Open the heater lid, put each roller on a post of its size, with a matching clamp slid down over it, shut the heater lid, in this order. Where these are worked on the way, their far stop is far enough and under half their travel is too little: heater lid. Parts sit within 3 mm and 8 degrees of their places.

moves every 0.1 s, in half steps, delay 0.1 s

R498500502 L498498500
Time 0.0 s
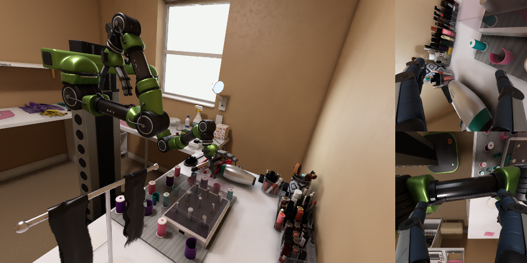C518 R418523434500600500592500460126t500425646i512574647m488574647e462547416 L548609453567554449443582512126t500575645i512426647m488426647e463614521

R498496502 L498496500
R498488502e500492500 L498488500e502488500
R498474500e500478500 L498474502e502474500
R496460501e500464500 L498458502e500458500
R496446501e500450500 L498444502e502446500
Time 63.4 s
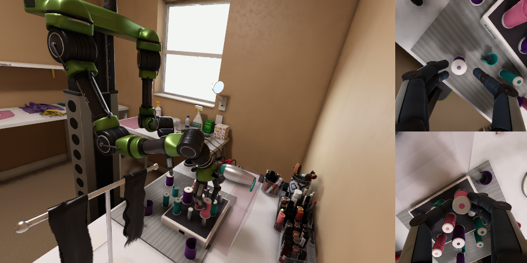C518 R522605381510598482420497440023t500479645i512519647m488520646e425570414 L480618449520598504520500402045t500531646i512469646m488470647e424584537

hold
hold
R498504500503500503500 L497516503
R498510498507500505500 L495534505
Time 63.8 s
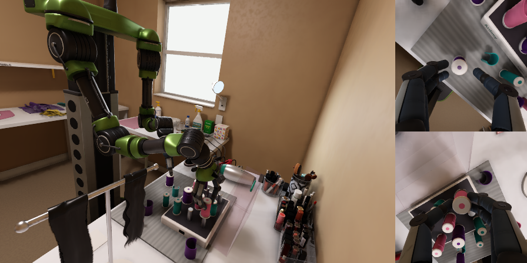C518 R522605381510598482420497440023t500479645i512519647m488520646e425570414 L480618449521598504520500402045t500531646i512469646m488470647e424584537

R500516498 L495548505
R500520500505500503500 L497550503t500495500i500504500m500504500
R500528500 L498544500i500505500m500505500
R498536500 L498536500t500494500m500505500
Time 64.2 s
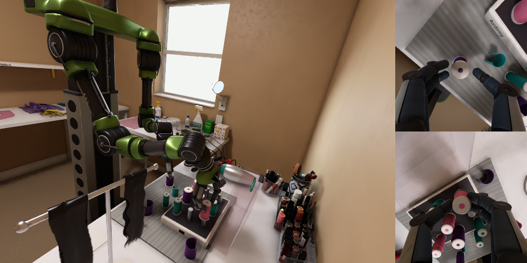C518 R522609380508599485420497440023t500479645i512519647m488520646e426570413 L480625449520598504520500402039t500528646i512472646m488472647e423584539

R498546500 L498524502t500494500i500505500m500505500
R498552502 Lt500494500i500505500m500505500
R498550502 Lt500497500m500505500
R498540502 L498500502t500497499i500501500m500501500
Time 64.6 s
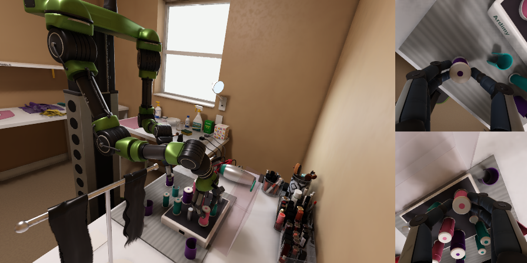C518 R522616380508599485420497440023t500479645i512519647m488520646e425570414 L480628450521598504520500402031t500524646i512475647m488476647e422584539

R498526502 L498490502t500493498i500504499m500504499
R498516500t500508498i500493498m500494498 L498474500t500489496i500507498m500507498
Rt500503499i500497499m500498499 L505442497t500488496i500508497m500508497
Rt500499500i500501500m500501500 L514414491500498500500i500510497m500510497
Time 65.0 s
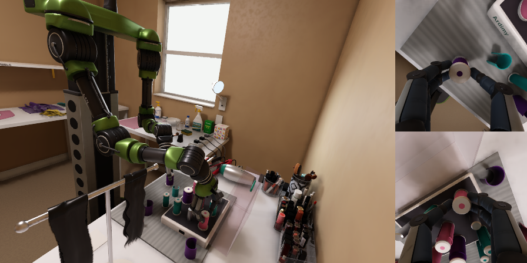C518 R522620380508599485420497440023t500479645i512519647m488520646e425570414 L480625450520598504520500402029t500522645i512475647m488476647e423584539

Rt500498500i500502500m500502500 L537398480500496500500
R498496500t500497500i500503500m500503500 L558396465502492502500i500509498
R498480500t500497500 L582406454502492502500
R498458502i500502500 L599418444502490502500
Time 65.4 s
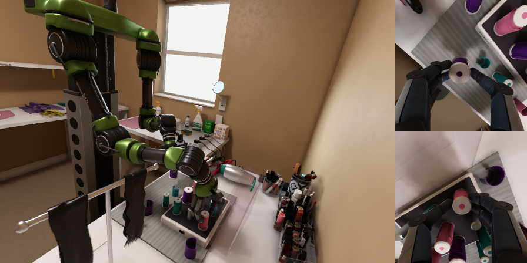C518 R522619380508599485420497440029t500476645i512522647m488523646e425571414 L487610445520598505523501403029t500522645i512475646m488476646e429583529

R498428502i500503500 L610434438502490500500
R498406502t500496500i500505500m500504500 L615446435502490500500
R496402501t500493500i500508499m500508500 L618458432502490498500
R490414502 L620468432502490500500
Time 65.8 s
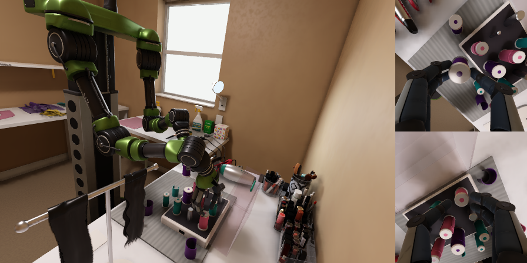C518 R522607380508599485420497440037t500472645i512527647m488526646e426570413 L505601435519598508528502404029t500522645i512475646m488476646e441579512

R465436501i500504500 L624476431
R437454501500498500500 L624484431500492500500
R402474502500496498500 L624492431500492498500
R376488502500494498500 L618500432500492498500
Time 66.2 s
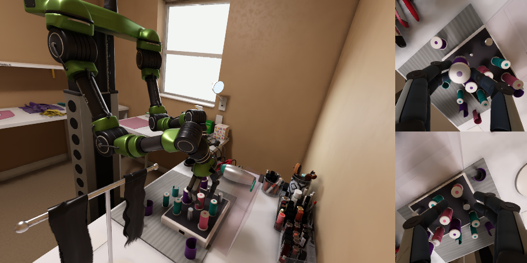C518 R515599380509598485420498440046t500468645i512531647m488531646e422572414 L524599424518598510533503406029t500522645i512475646m488476646e455571498

R362500503500492498500 L606510441500492498500
R355508502500490498500 L588518451
R355518502500490498500 L559528469
R358526504498490498500 L531534483
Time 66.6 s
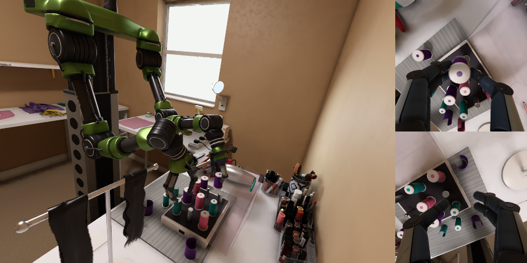C518 R493600380511598485423499436046t500468645i512531647m488531646e405579419 L539601415518598511536504407029t500522645i512475646m488476646e466561489

R360538503498492498500 L511528496
R366548504498492498500 L502516500
R378562503500492498500
R395572504
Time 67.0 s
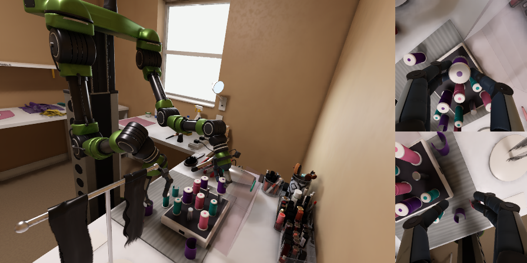C518 R472607380513598485426500433046t500468645i512531647m488531646e389583428 L541605414518598510536503407029t500522645i512475646m488476646e466560489

R423568504500494498500
R447558503
R472538502
hold
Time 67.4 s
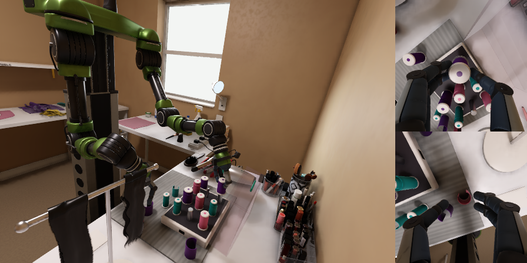C518 R462617380515598485428500431046t500468645i512531647m488531646e381584434 L541605414519598510536503407029t500522645i512475646m488476646e466560489

R495508503
hold
L498498502500498500500
hold
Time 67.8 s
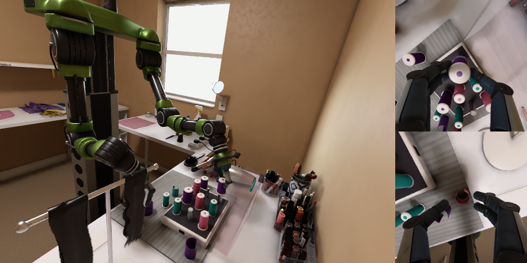C518 R462618381515598485428500431046t500468645i512531647m488531646e380584435 L541605414519598510536503407029t500522645i512475646m488476646e466560489

hold
hold
R497512503 L498504500498500500500
R495528503 L498510500494500501500
R495546505 L498518502
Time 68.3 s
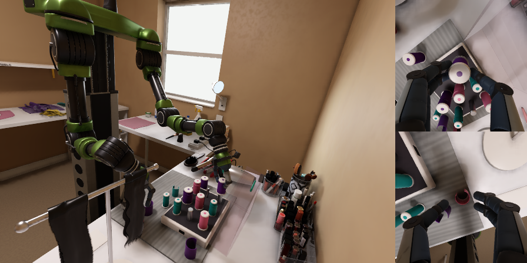C518 R462619381515598485428500431046t500468645i512531647m488531646e380584435 L541605414518598510537503407029t500522645i512475646m488476646e466560489

R495554505 L500522502
R497554505 L500528502
R497548503t500504500i500496500m500496500 L498536502
R498538502i500495500 L498546502
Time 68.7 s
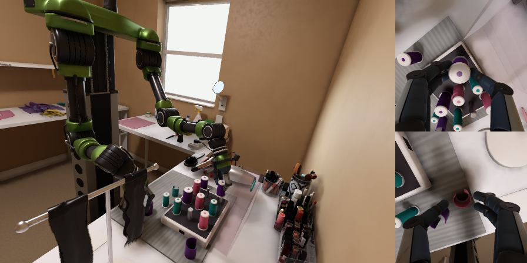C518 R461627381515598485428500431046t500468645i512531647m488531646e378584437 L541609414518598508537501407029t500522645i512475646m488476646e466561490

R498528502t500505500i500495500m500496500 L498554502
R498518502t500504500i500495500m500496500 L498548502
Rt500504500i500495500m500496500 L498538502
Rt500504500i500495500m500496500 L498526502
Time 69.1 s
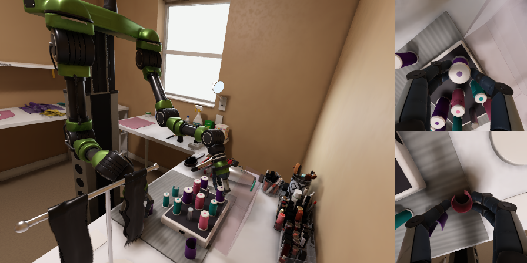C518 R461631381515598485428500431035t500473645i512525647m488526646e378584437 L541617414518598508537501407029t500522645i512475646m488476646e466561490

R498498502t500504500i500498500m500496500 L498516502t500493498i500507498m500508498
R498486502t500499500i500500499m500496500 Lt500497499i500502499m500503499
R500470502m500496500 Lt500501500i500499500m500499500
R506438501500502500500t500503499i500496499m500499500 Lt500502500i500498500m500498500
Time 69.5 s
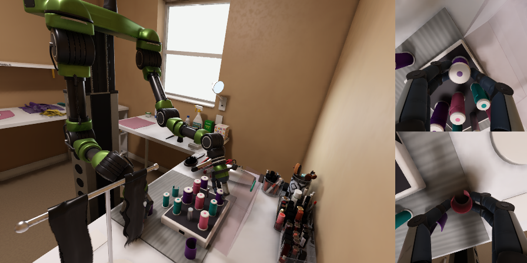C518 R461631381515598485428500431032t500474646i512524647m488523647e378584437 L541619414518598508537501407030t500523645i512475646m488476646e466561490

R518410500500504502500t500509498i500493499m500497499 L498498502t500503500i500497500m500496500
R543394501500508502500t500510498 L498484502i500497500
R568390502498510502500m500496499 L498464502t500502500m500498500
R595400502498512500500i500493498m500495498 L497450505t500503500i500501500
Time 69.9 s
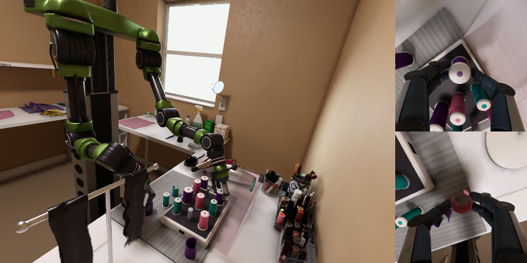C518 R464620381514598485427500432030t500476645i512523647m488523647e380584434 L541619414518598508537501407036t500526645i512472646m488473646e466561490

R615414502498512500500i500492498 L495446513500502500500t500506500i500498500m500497500
R629430501498514500500 L486452538499508504500t500505500
R637444502500514500500 L475462565498512509500
R642456503500514500500 L462476592497518513500
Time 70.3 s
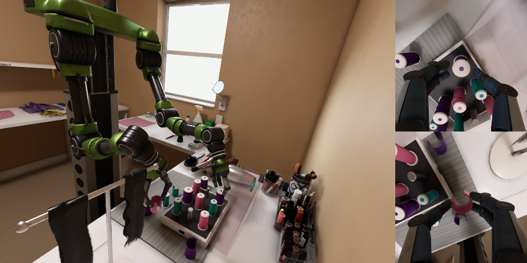C518 R482605380512598483422498438030t500476645i512523647m488523646e397582423 L540611417517598507535501406043t500531645i512470646m488470647e464564493

R644466504498514500500 L454490610495522515500
R646476504498514500500t500509498i500491498m500494499 L450504621494524518500
R644486504498512500500t500510497i500490497m500493498 L448514623494524520500
R628496504500510500500 L451528617496524519500
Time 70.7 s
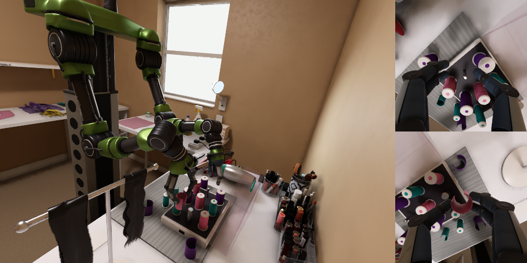C518 R504601380509598482417497444030t500476645i512523647m488523646e415576417 L533610433510599503524500403045t500532645i512470646m488469647e458573506

R607506502498508500500 L456536603495522517500
R570518502 L466540579497516513500
R539526500 L477538554498512509500
R515524501500502498500 L486526530
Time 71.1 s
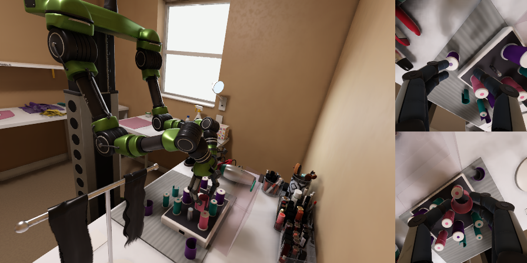C518 R521602381507598481415496447029t500476645i512523647m488523646e425571415 L527615448502600500514500401045t500532645i512470646m488469647e453577515

L491516514
hold
R498502500
hold
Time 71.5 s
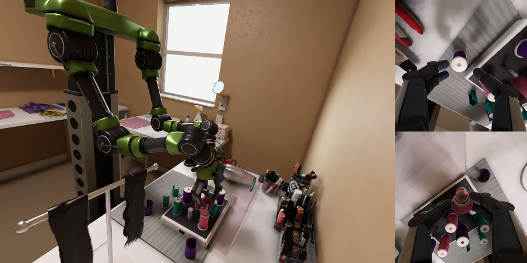C518 R522604381508598481415497448029t500476645i512523647m488523646e425571415 L525618450500600500511500401045t500532645i512470646m488469647e453578516

hold
hold
R498504500502500500500
R500510500
R500516500
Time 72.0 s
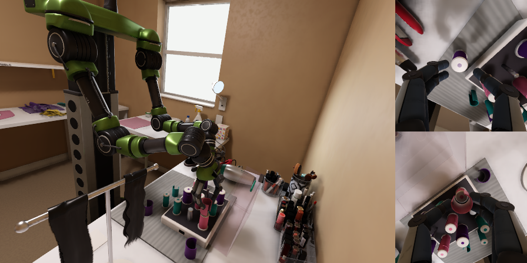C518 R522605381508598481415497448029t500476645i512523647m488523646e425571415 L525618450500600500511500401045t500532645i512470646m488469647e453578516

R500522500
R498528502
R498536502 L498500502
R498552502 L499514504
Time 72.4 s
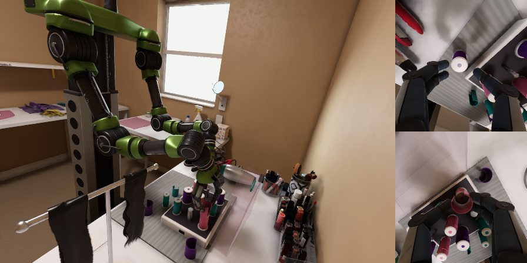C518 R522609380508598482415497448029t500476645i512523647m488523646e424571415 L525618450500600500511500401045t500532645i512470646m488469647e453578516

R498564500 L497530505
R498564500 L497544505500500502500
R498554500 L497546505t500496500i500504500m500504500
R496536501 L498542502t500495500m500505500
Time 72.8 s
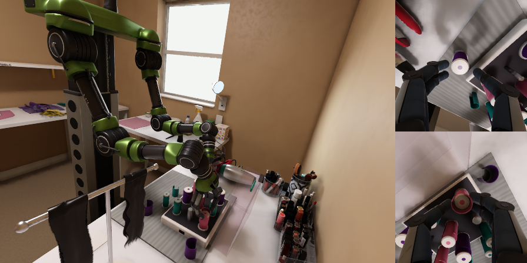C518 R522618380508598482415497448029t500476645i512523647m488523646e423572416 L525623451500600500511500401045t500531645i512470646m488469647e452578517

R497522503t500507498i500492498m500495499 L498534502i500505500
Rt500502499i500497499m500498499 L498522500t500495500i500504500m500505500
R498502502t500499500i500501500m500501500 Lt500495500i500504500m500505500
Rt500498500i500502500m500502500 Li500504500m500505500
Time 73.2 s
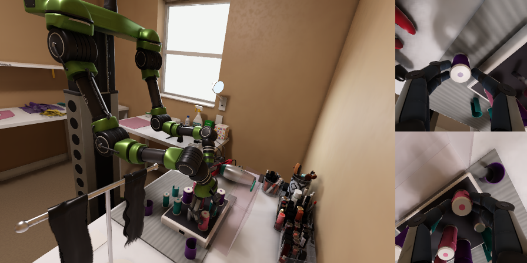C518 R522622380508598482415497448030t500476645i512524647m488523646e423572416 L525628451499600500511500401033t500526645i512475646m488475646e452578517

Rt500497500i500503500m500503500 Lt500501500i500501500m500501500
Rt500497500i500503500m500503500 Lt500497499i500502499m500503499
Rm500503500 Lt500492497i500505498m500505498
Rt500498500i500502500 Lt500488496i500507498m500507498
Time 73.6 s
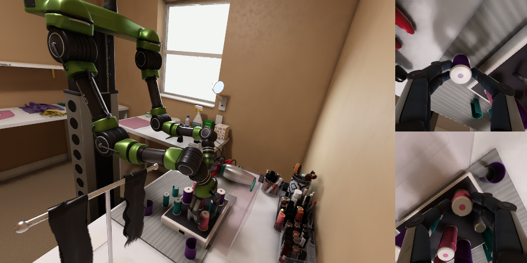C518 R522622381508598482415497448037t500473645i512527647m488526646e423572416 L525628451499600500511500401031t500525645i512476646m488477646e452578517

R498498500 Lt500489497m500507498
hold
R498494500 L498498502i500507498m500508498
R498480500 L498488502
